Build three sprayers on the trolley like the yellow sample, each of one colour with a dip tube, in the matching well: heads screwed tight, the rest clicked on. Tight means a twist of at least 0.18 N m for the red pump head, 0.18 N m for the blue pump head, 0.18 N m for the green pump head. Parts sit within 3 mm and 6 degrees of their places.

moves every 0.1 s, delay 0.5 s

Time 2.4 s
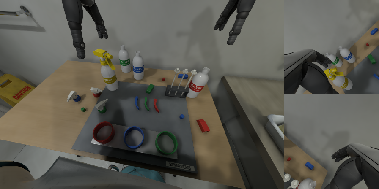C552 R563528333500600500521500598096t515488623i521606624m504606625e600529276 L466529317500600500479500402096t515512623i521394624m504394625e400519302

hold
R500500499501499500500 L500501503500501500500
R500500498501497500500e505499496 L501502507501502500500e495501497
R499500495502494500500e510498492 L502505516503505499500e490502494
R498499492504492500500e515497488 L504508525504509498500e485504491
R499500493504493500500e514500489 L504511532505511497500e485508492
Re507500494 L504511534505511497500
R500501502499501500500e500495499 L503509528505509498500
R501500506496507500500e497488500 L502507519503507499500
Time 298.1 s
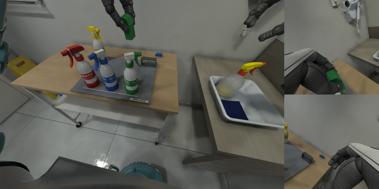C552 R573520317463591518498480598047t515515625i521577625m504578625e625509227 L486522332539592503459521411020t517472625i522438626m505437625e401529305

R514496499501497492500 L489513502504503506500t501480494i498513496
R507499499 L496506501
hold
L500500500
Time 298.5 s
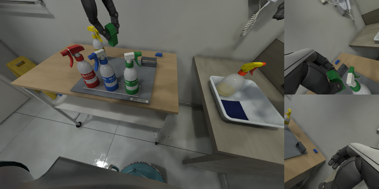C552 R587516315486597520484478596047t515515625i521577625m504578625e625509225 L473530335520597512445521419020t517472625i522438626m505437625e393531300

hold
hold
hold
hold
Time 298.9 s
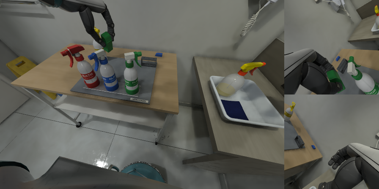C552 R593514315495598520478479595047t515515625i521577625m504578625e625508225 L469534336513598516441521422020t516472625i520437626m504437625e389533297

R500500501
R500500501500500499500
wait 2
R500499500
R500495499e499493496 L500496499e501497500
R499488498e496482492 L500489499501500500500e503493500
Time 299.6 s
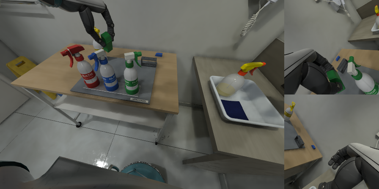C552 R593514315495598520478479595047t515515625i521577625m504578625e625508225 L469534336513598516441521422020t516472625i520437626m504437625e389533297

R499481498501500500500e494472489 L500481498e505489500
R499476498e493467490 L499476498e507486501
R500473499e492465491 L500473499e508482501
R500476500e493468493 L500476500e507482499
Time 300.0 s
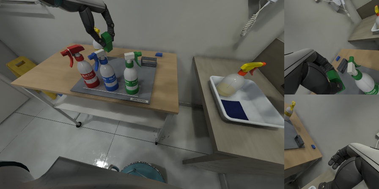C552 R593514315496598520478479595047t515515625i521577625m504578625e625508225 L469534336513598516441521422020t516472625i520437626m504437625e389533297

R500479500e494471494 L500479500e505482498
R500481500e496474495 L500481501e503483497
R500479500e495473495 L500479500t500480494i500513496e504482497
R501479501e495472496 L500479500e504481497
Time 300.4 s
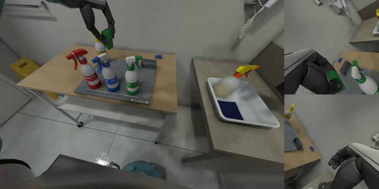C552 R593512317496598521478479595047t515515625i521577625m504578625e623505225 L470532338513598517441522422020t516472625i520437626m504437625e392536301

R501478501e495472496 L500478501e504481497
R500479501e495472497 L500478501e504481497
R500479501e495473497 L500478500e504481498
R500481500e496475497 L500482501e504483498
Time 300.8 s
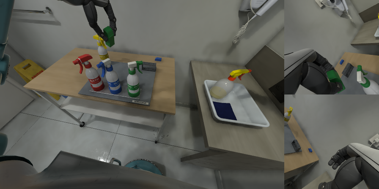C552 R594512321496598521478479595047t515515625i521577625m504578625e622501226 L471532342513598517441521422020t516472625i520437626m504437625e394538304

R500482501e496476498 L500483501e504484498
R500485502e497477498 L501486501e504486498
R500492501e498483499 L501491501500500500500e504492499
R500498501499500500500 Le503498500
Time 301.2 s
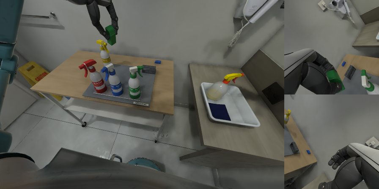C552 R595513325496598521478479595047t515515625i521577625m504578625e620499228 L471533346513598517441521422020t515472625i521438626m504437625e397539306

hold
hold
hold
hold
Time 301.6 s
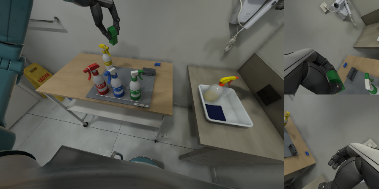C552 R595514328496598521478479595047t515515625i521577625m504578625e619497230 L472534349513598517441521422020t515472625i521438626m504437625e399541308

L502502500499499503500
L506506500499497505500t503480494
R501500500 L512512501499495509500
L515516501499493513500
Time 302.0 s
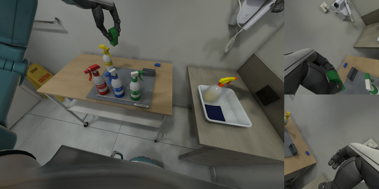C552 R595515329496598520478480595047t515515625i521577625m504578625e619496230 L472535349513598517441521422020t515472625i521438626m504437625e399542308

L517517501498492516500
L518517502498491517500e528479512
L516514504498491518500e524469508
L513511506499491518500e525468506
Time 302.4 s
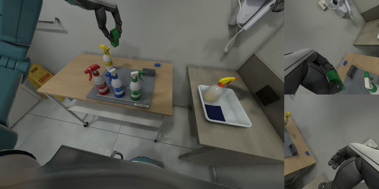C552 R595515329496598520478480595047t515515625i521577625m504578625e619496230 L474537349508598516442518420020t515472625i521437626m504437625e401541309

L511510507498491517500e529471505
Re500500501 L511510507498491517500e530471503
L511509508498491516500e533472501
L511509508499492517500e536473499
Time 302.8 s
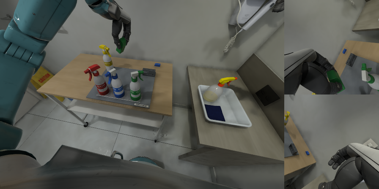C552 R595515329496598520478480595047t515515625i521577625m504578625e619496230 L480544350483598513450503413020t516472625i521437626m504437625e412536314

L511510508499492517500e537476497
L511511508498492517500e541479495
L510513507498491516500e543484494
L508518506499491517500e544491493
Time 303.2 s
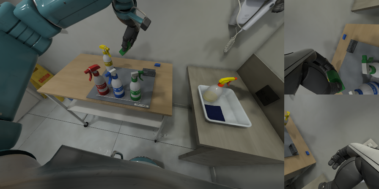C552 R595515329496598520478480595047t515515625i521577625m504578625e619496230 L483548353458590506463489408020t516472625i521437626m504437625e424523316

L505524504499491517500e543502495
L503530503498492517500
L502535502498492516500e536532502
L502537502498492517500e535542500
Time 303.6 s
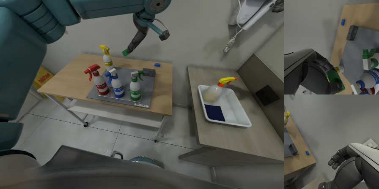C552 R595515329496598520478480595047t515515625i521577625m504578625e619496230 L487552356437577497479479405020t516472625i521437626m504437625e440513315

L501537501498492517500
L501533501499492515500
L501525500500494511500
L501516500500497507500
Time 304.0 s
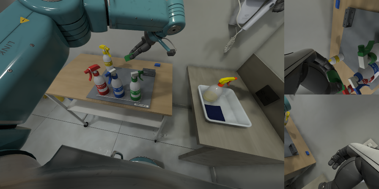C552 R595515329496598520478480595047t515515625i521577625m504578625e619496230 L488562357421559487497474403020t516472625i521437626m504437625e457514313

L500507500
L500502500500500501500
hold
hold
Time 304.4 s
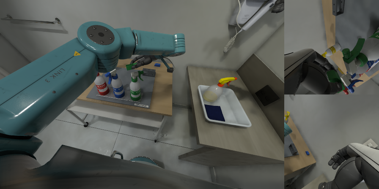C552 R595516329496598520478480595047t515515625i521577625m504578625e619496230 L488576357412540475515473405020t516472625i521437626m504437625e472531311

hold
L501503502498498499500
L501506503496496498500
L501509502497497499500
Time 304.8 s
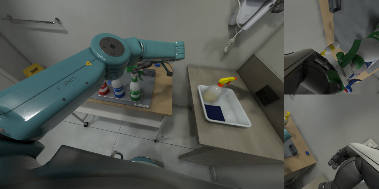C552 R595515329496598520478480595047t515515625i521577625m504578625e619496230 L488579357411536473518474405020t516472625i521437626m504437625e477536309

L501509500
L501506498500500500500
L501503496501500500500
L501503496503500501500
L501504497507500502500
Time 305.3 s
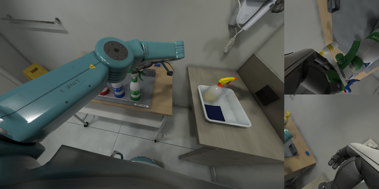C552 R595515329496598520478480595047t515515625i521577625m504578625e619496230 L489580358412536470520471406020t516472625i521437626m504437625e480539307

L501504498509500503500
L501504498509500503500e501497500
L501505497509500503500e503496499
L501505498509500503500e503498498
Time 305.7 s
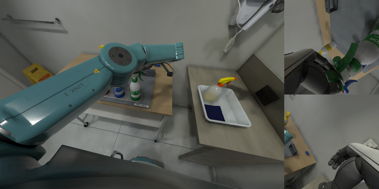C552 R595515329496598520478479595047t515515625i521577625m504578625e619496230 L489582357412536469521471407020t515472625i521438626m504437625e481540307

L501505498509500503500e504500497
L501506498509500503500e504501497
L501509499506501502500e503504498
L500513500503501501500e501510500
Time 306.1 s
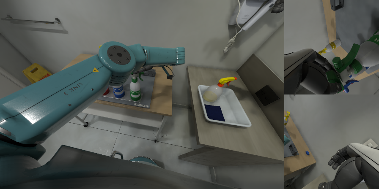C552 R595515329496598520478480595047t515515625i521577625m504578625e619496230 L489582356411536473522483404020t514472625i520437626m504437625e481540307

L500515500
L500517500t505481494i500514495m500505498
L500510501t504482495m500509497
hold
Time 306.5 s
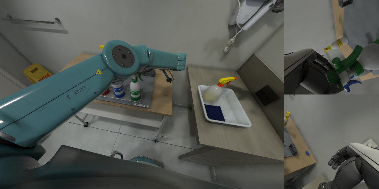C552 R595515329496598520478479595047t515515625i521577625m504578625e619496230 L489582356409535478523498403020t514472625i520437626m504437625e483539306

L500505499
L500502499499500499500
hold
hold
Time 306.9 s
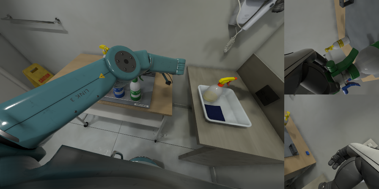C552 R595515329496598520478480595047t515515625i521577625m504578625e619496230 L489585356408534479523502403016t512469624i520442625m504434626e483542305

Li500509498m501510496
hold
L500503500
L500500500500500500500
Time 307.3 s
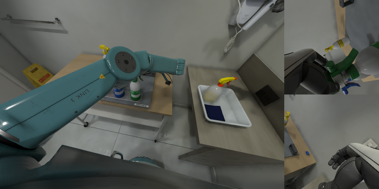C552 R595515329496598520478480595047t515515625i521577625m504578625e619496230 L489585356408534479523502403016t511469624i520442625m504434626e483542305

hold
L500501500
hold
L500500500
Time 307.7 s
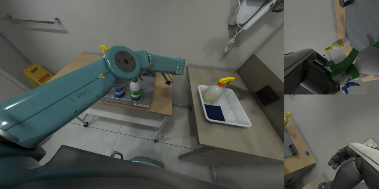C552 R595515329496598520478479595047t515515625i521577625m504578625e619496230 L489585356409535479523502403016t512469624i521442625m504435626e483542305

hold
hold
hold
L500500500
hold
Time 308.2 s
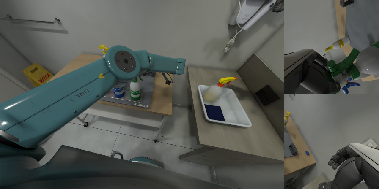C552 R595515329496598520478480595047t515515625i521577625m504578625e619496230 L489585356409534479523502403016t513469624i521442626m504435626e483542305

hold
hold
L500502500t502486496i500507497m500508497
L500504500499500500500t501495499i500503499m500503499
Lt500501500i500499500m500499500
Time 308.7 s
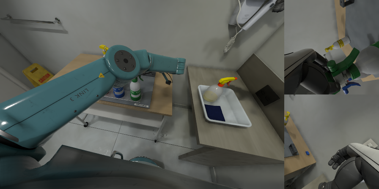C552 R595515329496598520478480595047t515515625i521577625m504578625e619496230 L489585356409535479523502403016t513469624i521442626m504435626e483541305

Li500499500m500499500
L500501500t501501500i500498500m500498500
Lt501502500i500498500m500498500
Lt501505500i500494500m500495500
Lt502510500i500486500m500490500
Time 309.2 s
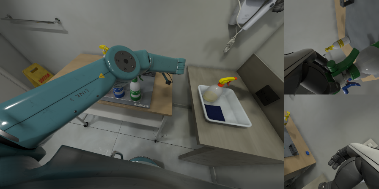C552 R595515329496598520478480595047t515515625i521577625m504578625e619496230 L489585356409534479523501403017t512470624i521441625m504435626e483542305

Lt502508500m500493500
Lm500497500
Li500497500
hold
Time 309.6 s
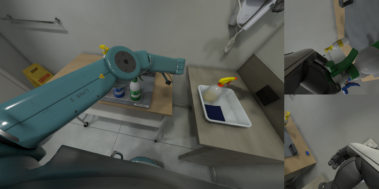C552 R595515329496598520478480595047t515515625i521577625m504578625e619496230 L489585356409534479523501403022t513472624i521439626m504432626e483542305

hold
hold
L501498500501499496500
L502495501503498492500
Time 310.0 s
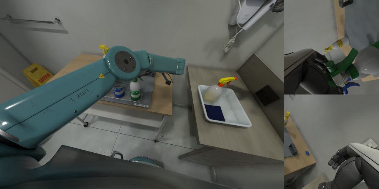C552 R595515329496598520478480595047t515515625i521577625m504578625e619496230 L489585356409534479523501403041t515481624i521425626m504425626e483542305

L503492501504497487500
L504491501505497483500
L504490502505496481500e478485513
L504491502505496482500
L503493501504496485500
L502494501503497489500
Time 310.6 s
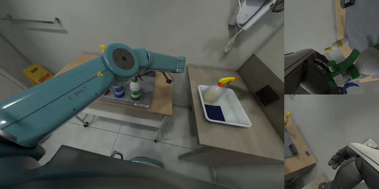C552 R595515329496598520478480595047t515515625i521577625m504578625e619496230 L490585356411540478524501403041t515481624i521425626m504425626e482540306

hold
hold
L501501500500500500500
hold
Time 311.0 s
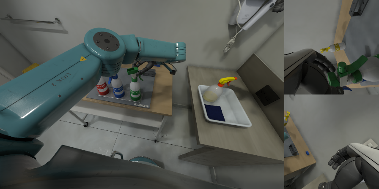C552 R595515329496598520478480595047t515515625i521577625m504578625e619496230 L492582357425562478529501404041t515481624i521425626m504425626e474533311

hold
L499500500t500495500i500506500m500506500
L498501500500501500500
Lt500495500i500506500m500506499
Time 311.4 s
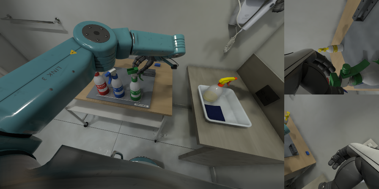C552 R595515329496598520478480595047t515515625i521577625m504578625e619496230 L493581357432570478532501405041t515481624i521425626m504425626e470531312

L499500500t500496500i500506500m500506499
Lt500496500i500506500m500506500
Lt500496500i500506500m500505500
Lt500496500i500506500m500505500
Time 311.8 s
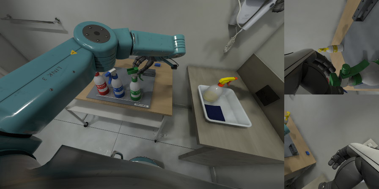C552 R595515329496598520478480595047t515515625i521577625m504578625e619496230 L493581357432570478532501405036t515479624i521428626m504428626e470531312

Lt500499500i500502500m500501500
Lt501493498i500505498m500502499
Lt501486496i499508497m500504498
Lt502481495i499511496m500506498
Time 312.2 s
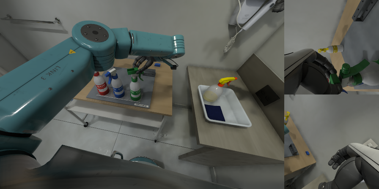C552 R595515329496598520478480595047t515515625i521577625m504578625e619496230 L492581357432570478531501405024t515474624i521435626m504435625e469531313

Lt501483495
Lt501483495i500512496m501506498
R500496500500500501500t500498500i500503500m500503500 L500498500
R500489501500501502500 L500493500
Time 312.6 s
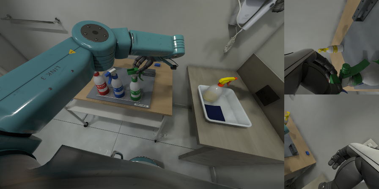C552 R595515329496598520478480595047t515515625i521577625m504578625e619496230 L492581357432570478531501405022t515474624i521438626m504436626e469531313

R500477501500502504500 L500487500500500499500
R500462500499502506500 L500480500500500496500
R500452500498503507500 L501478500500500492500
R498450502498503509500 L503480500500501488500
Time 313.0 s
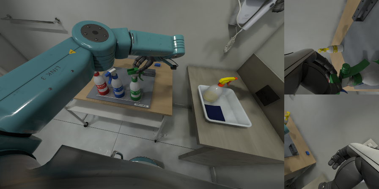C552 R595515329495598520478480595047t515515625i521577625m504578625e619496230 L492581357432570478531501405020t515472624i521438625m504437626e469531313

R491458505498504511500 L503482501500501484500e479480504
R482471510497505513500 L504484501500501482500e477478501
R472484515497506514500e487495519 L504485501499500481500e474481502
R465494518497507516500e494503519 L503486501499500480500
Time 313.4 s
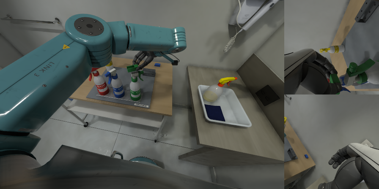C552 R595503329489598519481479596052t515514625i521580625m504581626e616493232 L493575357434572478531500405020t515472624i522438625m505437626e468528313

R462500520497507518500e496506518 L503486501500501480500
R461501520497507518500e495503515 L503485501500501480500
R460502519496507518500e495504516 L504486501500501481500
R460501519496507518500e494503516 L505487501500501481500
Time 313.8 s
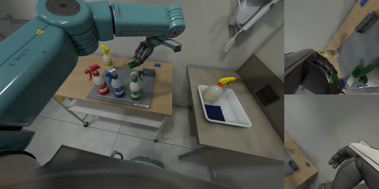C552 R590488332474595517491480598052t515514625i521580625m504581626e608487239 L495568357452585479529493404020t515472624i522438625m505437626e460520314

R461502520497507518500e492502515 L506489501500500481500
R460502520497507518500e492504515 L506490502499500480500
R461504519497507518500e494505515 L507491502499501480500
R463506518497506517500e496508516 L507491502500501480500e477511502
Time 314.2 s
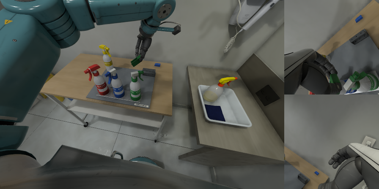C552 R573487340453587516505484599052t515514625i521580625m504581626e605487246 L497562358478595479524484404020t515472624i522438625m505437626e448516315

R471516514497506516500e504514513 L508491501500501481500e478514501
R481531510497505514500e513518505 L508492502500501481500
R491543505498505512500e519518497 L508491502500501480500
R498551501499504510500 L508491501500501480500
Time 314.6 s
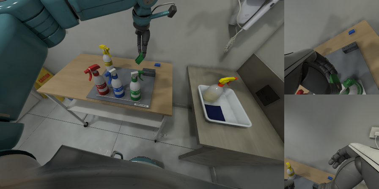C552 R556487348434573518518493598052t515514625i521580625m504581626e602489253 L501558358505598478518478404020t515472624i522438625m505437626e437516316

R500556499498503509500 L507491501500501481500
R501558499498503509500 L508492502500500481500
R500557500498503508500 L508492502500501480500
R499555500498503508500 L508493502500501480500t502483495m500507497
